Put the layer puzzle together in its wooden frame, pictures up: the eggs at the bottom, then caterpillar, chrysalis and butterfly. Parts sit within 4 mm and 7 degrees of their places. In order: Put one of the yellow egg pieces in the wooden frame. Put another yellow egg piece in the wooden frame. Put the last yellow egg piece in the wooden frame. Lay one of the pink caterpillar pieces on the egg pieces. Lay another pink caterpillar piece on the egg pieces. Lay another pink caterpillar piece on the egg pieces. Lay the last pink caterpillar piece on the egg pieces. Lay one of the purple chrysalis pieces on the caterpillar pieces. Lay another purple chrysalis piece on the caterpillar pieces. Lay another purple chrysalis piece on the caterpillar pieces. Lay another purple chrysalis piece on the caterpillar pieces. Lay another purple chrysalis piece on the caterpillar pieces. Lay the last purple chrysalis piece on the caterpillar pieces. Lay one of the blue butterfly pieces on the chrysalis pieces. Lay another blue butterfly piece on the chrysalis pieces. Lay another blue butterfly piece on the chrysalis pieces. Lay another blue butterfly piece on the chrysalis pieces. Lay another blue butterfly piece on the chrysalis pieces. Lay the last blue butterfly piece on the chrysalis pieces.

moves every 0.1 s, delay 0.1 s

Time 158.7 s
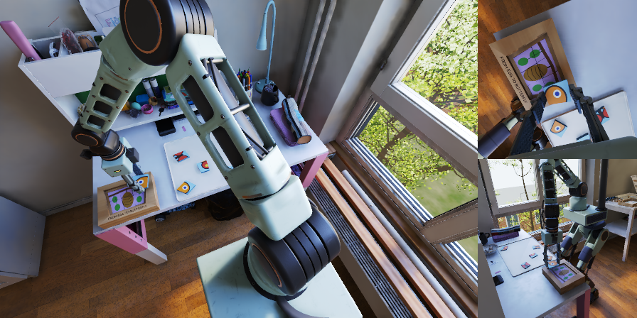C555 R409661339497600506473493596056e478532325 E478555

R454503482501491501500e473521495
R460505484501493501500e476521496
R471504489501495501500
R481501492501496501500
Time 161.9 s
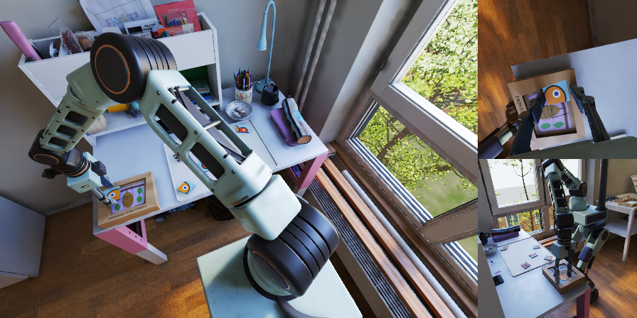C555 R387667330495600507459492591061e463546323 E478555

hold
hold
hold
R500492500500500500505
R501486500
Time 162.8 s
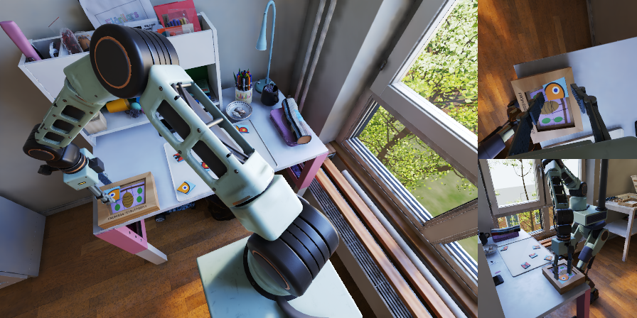C555 R388662331495600507461492592066e464543322 E478555

R535500527499516500500
R541501532499519499500
R544500533499520499500
R544500533499520500500
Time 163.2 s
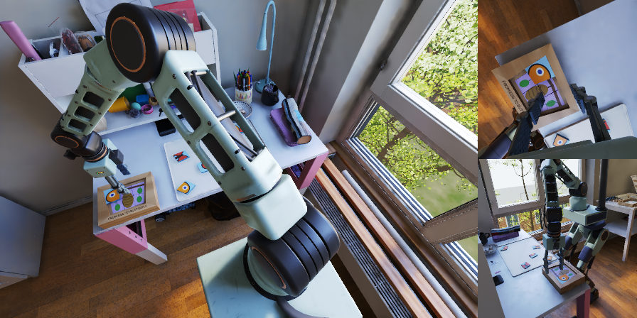C555 R402662341497600507482493598066e472537325 E478555

R545500533499521500500e526491512
R544500533499520499500
R544499533499520499500
R544500532499520499500
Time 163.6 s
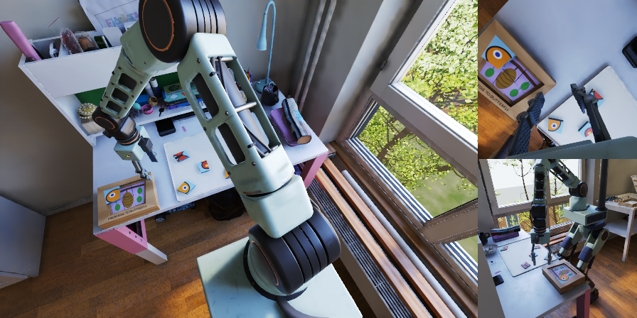C555 R421662356499600506512494599066e483533330 E478555

R545500534499521500500
R544500534499520500500
R544500533499520500500
R543500532499520500500
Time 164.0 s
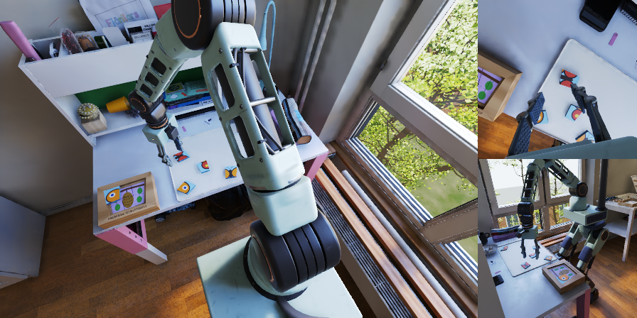C555 R438662368500600505538496592066e494531333 E478555

R544500533500520500500
R545500534500520500500
R544500534499520500500
R544500533499520500500e523507511
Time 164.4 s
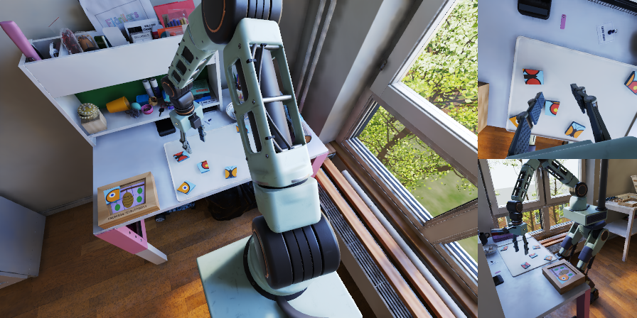C555 R460662384501600503567497574066e503531337 E478555

R543501532500520500500e522508510
R543500533500520500500
R543500533499520500500
R544500533500520500500
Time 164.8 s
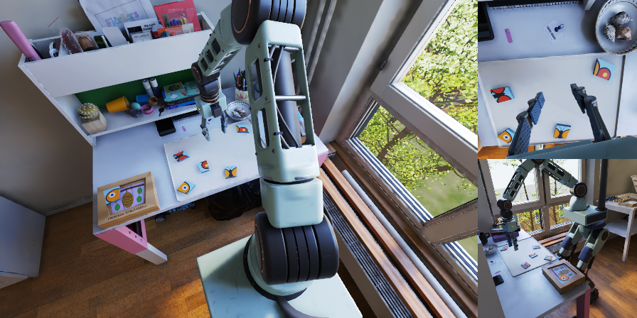C555 R479662399501600501586498551066e513534341 E478555

R544500532500520501500
R541500531500518501500
R535500527500516500500
R526501520500512500500
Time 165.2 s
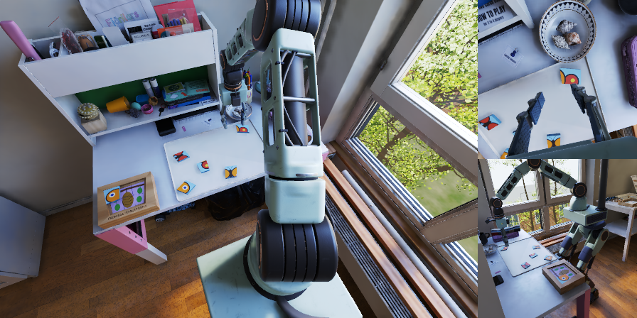C555 R498662413500600500597500523066e521540346 E478555

R515501511501507500500
R506503505501503500500
R501508501
R501513501
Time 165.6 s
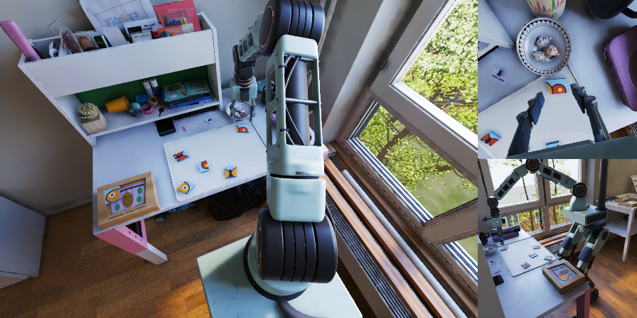C555 R505662419500600500599500511066e524543348 E478555

R500513500
R500509500
R500505500
hold
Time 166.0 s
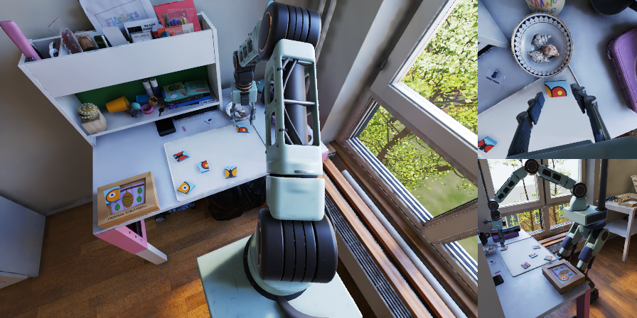C555 R505667419500600500599500511066e523546349 E478555

hold
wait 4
R499505499
R499510499
R500514498
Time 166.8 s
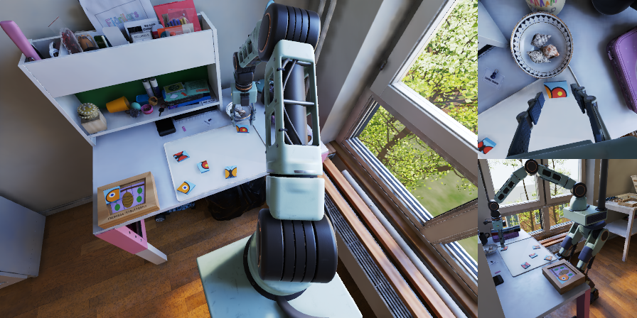C555 R505668419500600500599500511066e523547350 E478555

R500514499501500500500
R499511499
R499506500
R500502500
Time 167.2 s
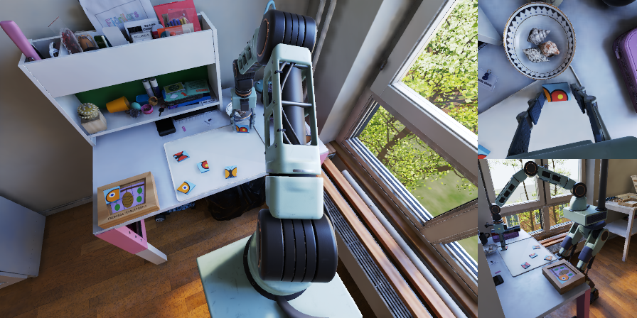C555 R505674418500600501599500511066e523549351 E478555

hold
R500500500500500500488
hold
hold
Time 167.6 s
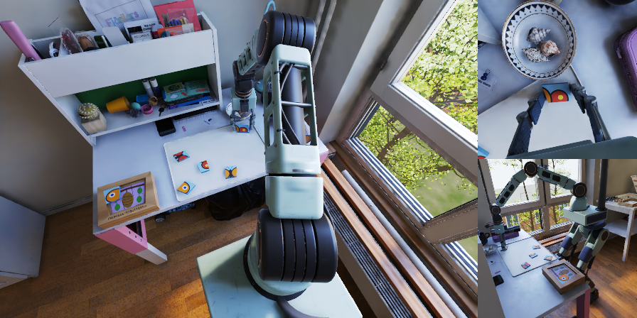C555 R505674418500600501599500511066e523549351 E478555

hold
hold
hold
R500492500500500500497
R499483499
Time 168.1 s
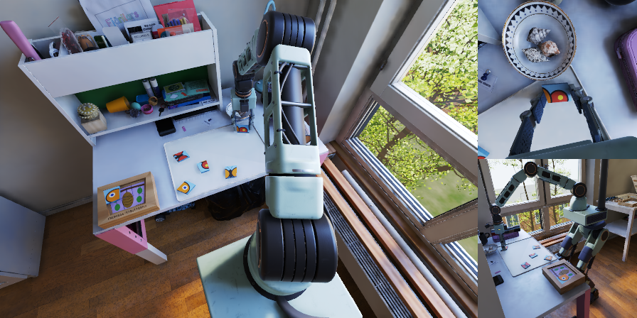C555 R505675418500600501599500511057e523550351 E478555

R496473496500501500500
R491469491500504500500
R482475483500507499500e492476486
R473487474500510499500
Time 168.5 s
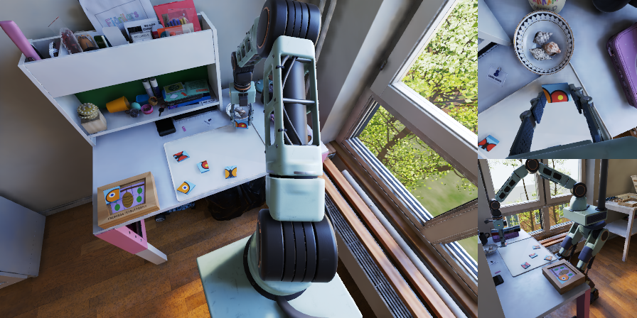C555 R504666417500600501600500510056e522542347 E478555

R467496468499513499500
R464499464499515499500
R462500463499515499500
R461500462499515499500
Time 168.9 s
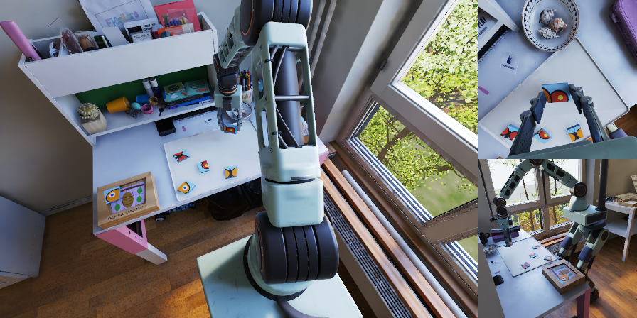C555 R490661403501600501599499490056e513533341 E478555

R462499463499515499500
R462500463500515499500
R461500462500515499500
R462500462499515499500
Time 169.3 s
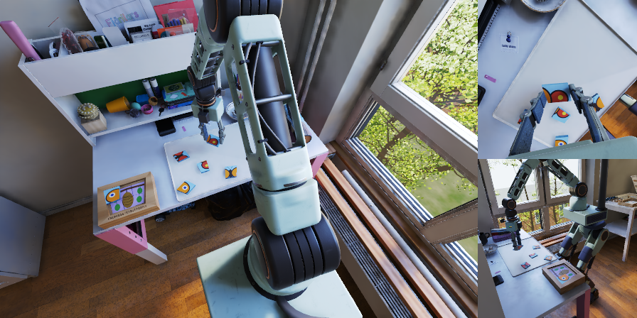C555 R473661387503600500595497468056e500528333 E478555

R462500463499515499500
R461500463499515499500
R461499463499514499500
R462500462499515499500
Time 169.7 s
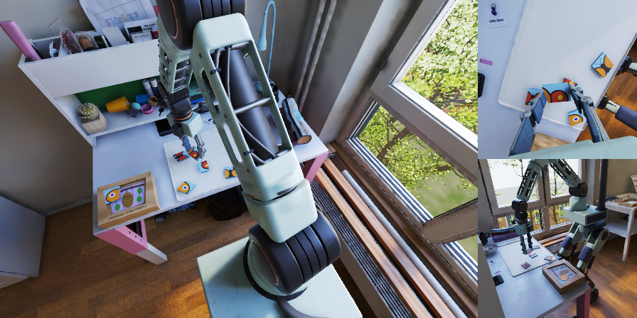C555 R456661371504600498585496447056e488525325 E478555

R462500462499515499500e478500483
R462500463499515499500
R462500463499515500500
R462500463499515500500
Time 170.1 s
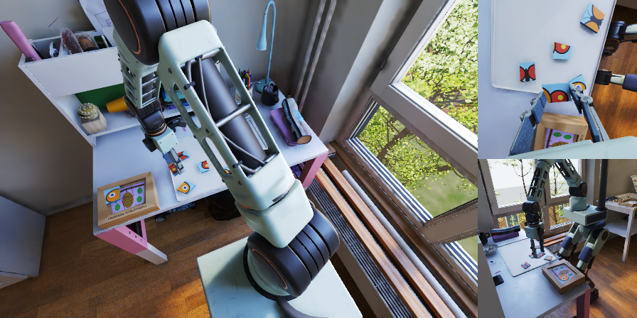C555 R439661354505600496571494430056e477525316 E478555

R461500462499515500500
R461501463499515500500
R465503466499513500500
R469504470498512500500
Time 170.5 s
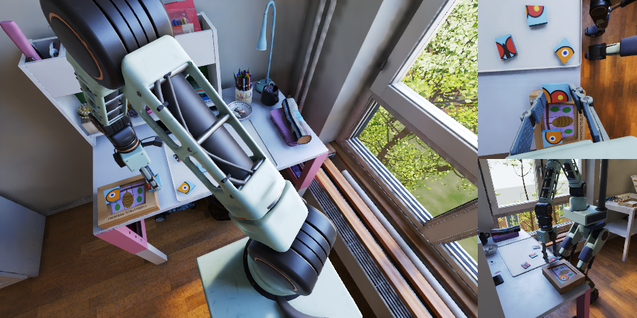C555 R424661340505600494556492417056e468526307 E478555

R477504477499509500500
R486501487500505500500
R493500494
R498500499499501500500
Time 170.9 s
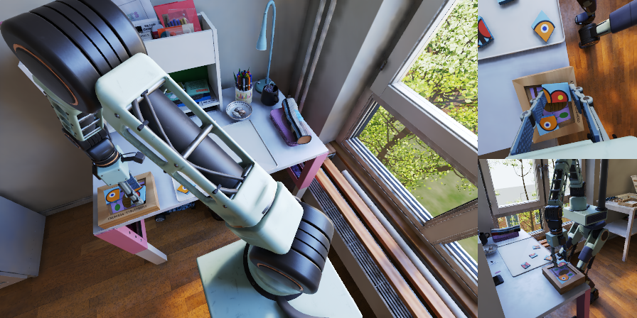C555 R412662328504600492541491409056e462529302 E478555

hold
hold
hold
hold
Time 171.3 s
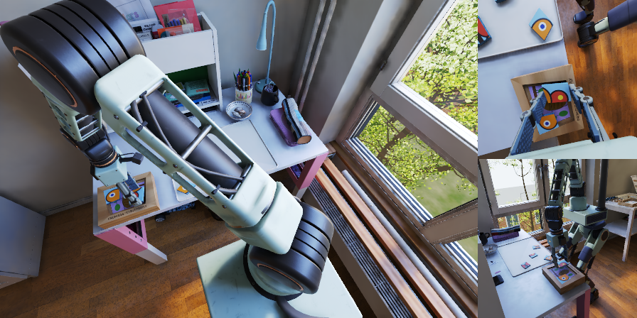C555 R412662327504600491540490409056e461529302 E478555

hold
R500502500501500501500
R501504501
R501504501501500500500
R500504501
R500505500
